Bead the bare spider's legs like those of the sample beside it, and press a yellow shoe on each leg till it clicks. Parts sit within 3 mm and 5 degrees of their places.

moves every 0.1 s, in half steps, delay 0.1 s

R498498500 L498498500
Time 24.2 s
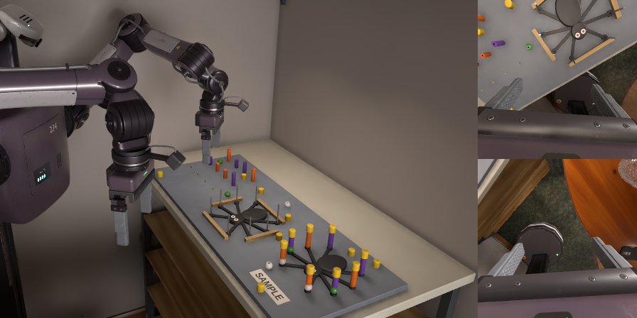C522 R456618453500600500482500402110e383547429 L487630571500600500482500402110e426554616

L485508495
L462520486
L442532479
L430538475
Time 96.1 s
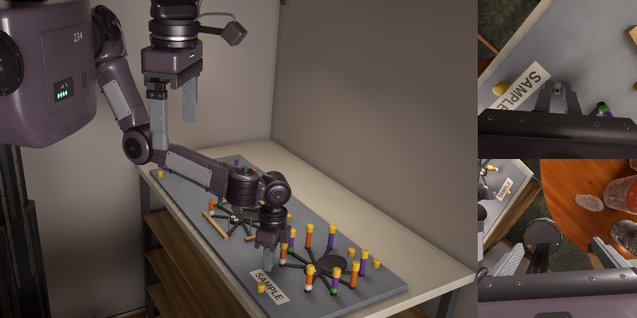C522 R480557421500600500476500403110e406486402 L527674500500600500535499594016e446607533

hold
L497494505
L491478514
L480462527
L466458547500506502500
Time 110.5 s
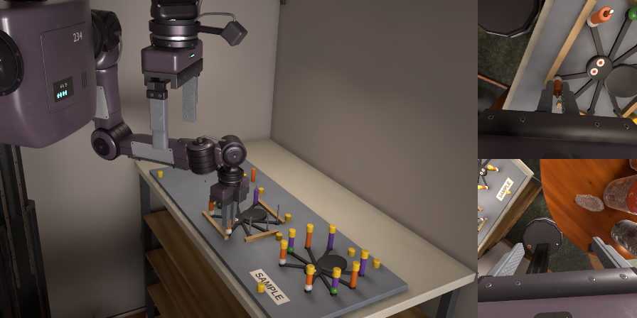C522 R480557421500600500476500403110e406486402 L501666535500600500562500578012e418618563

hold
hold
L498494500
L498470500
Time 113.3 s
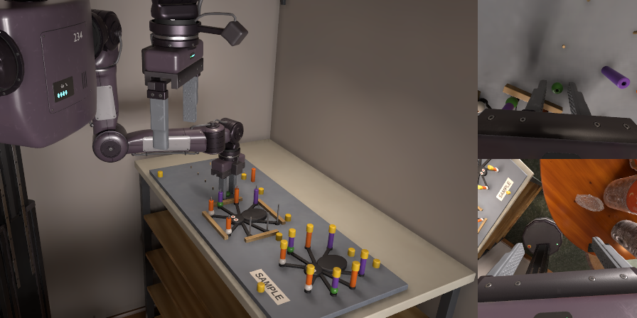C522 R480557421500600500476500403110e406486402 L499674592500600500562500578034e417618559

hold
hold
L498498500500500500466
hold
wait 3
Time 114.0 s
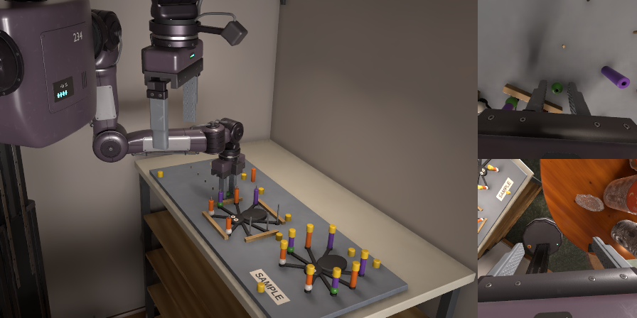C522 R480557421500600500476500403110e406486402 L499674592500600500562500578020e417618559

hold
L498484499
L498458499
L500432492
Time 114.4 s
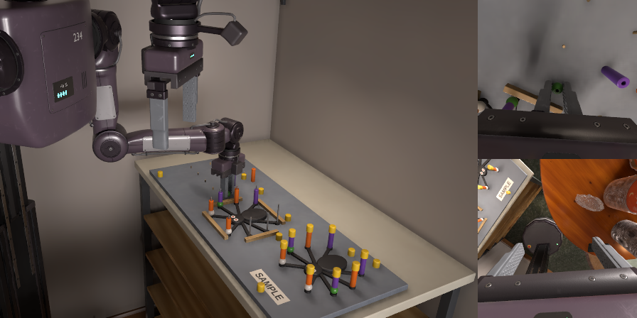C522 R480557421500600500476500403110e406486402 L499671591500600500562500578017e416618562

L505418476e497496538
L512426454
L518448430
L524472412
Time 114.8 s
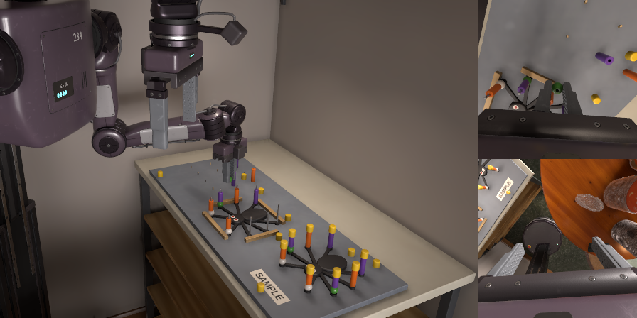C522 R480557422500600500476500403110e406486402 L501656584500600501562500578017e416617569

L527488403
L528494401
L526496401
L526496401
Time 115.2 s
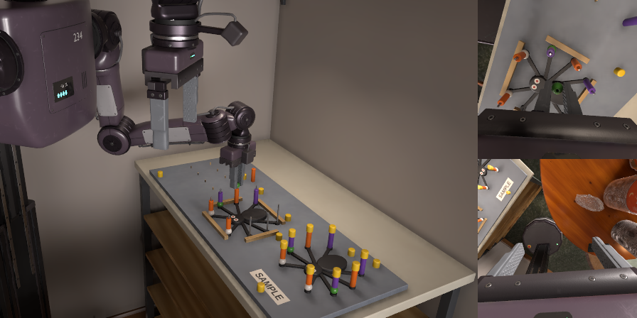C522 R480557421500600500476500403110e406486402 L507653563499600501562500578017e423616569

L526498401
L527498405
L525502414
L519506432
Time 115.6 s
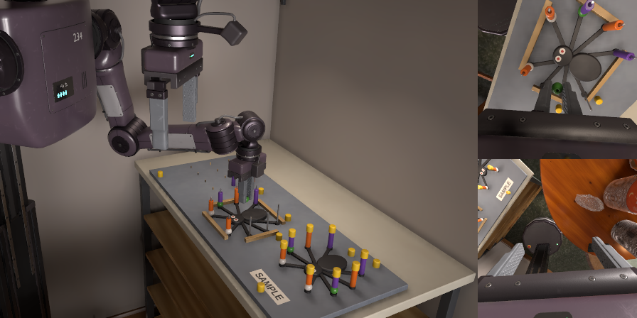C522 R480557421500600500476500403110e406486402 L513653542499600501562500578017e432616564

L511510452
L504510472
L500506492
L500502500
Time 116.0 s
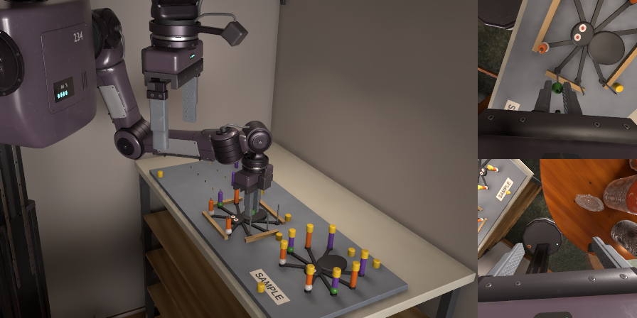C522 R480557421500600500476500403110e406486402 L516655533500600501562500578017e434615560

hold
hold
L497504505
L494510508
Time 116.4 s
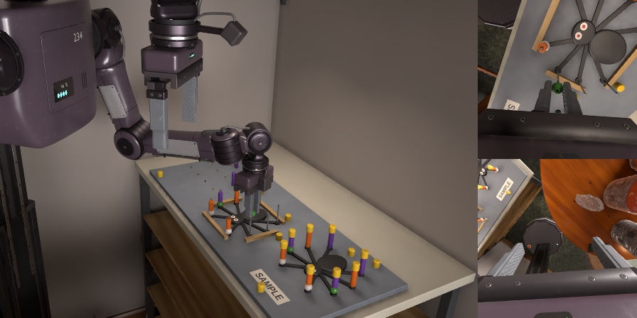C522 R480557421500600500476500403110e406486402 L516656533500600500562500578017e434615560

L491512506
L493512506
L497514503
L500522500
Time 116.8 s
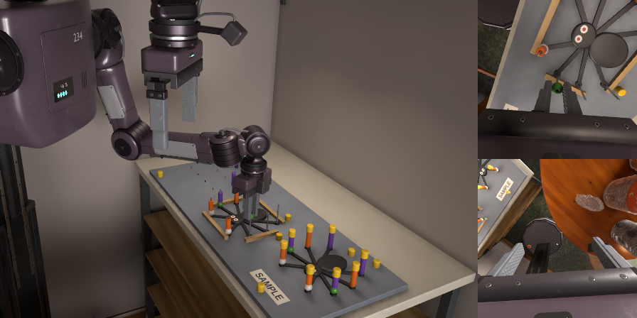C522 R480557421500600500476500403110e406486402 L515659534500600500562500578017e432616559

L500538500
L500552500
L498548500
L498534500
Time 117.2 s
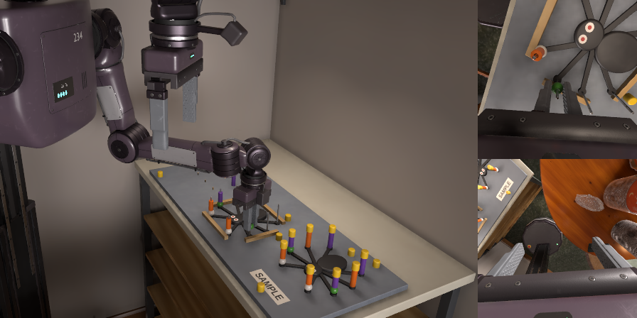C522 R480557421500600500476500403110e406486402 L515669533499600500562500578017e430616555

L499518502
hold
L498498500
hold
L498498500500500500517
